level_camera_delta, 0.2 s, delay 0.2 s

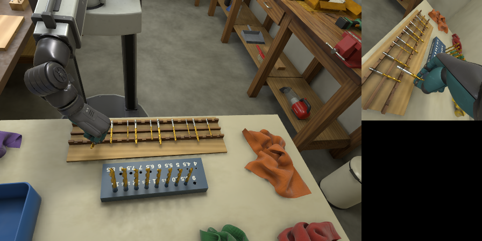R -178 582 393, -15 98 -10, 99 15 -2, 0, tips 22 38 122, 22 57 122, 6 29 74, -9 26 81, -17 28 71. Base. Camera 1468, 11 75 65, 99 -15 0

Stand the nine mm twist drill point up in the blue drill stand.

R592485477469515511500t500511496i499491497m500500500r500500500l500500500 B500500500
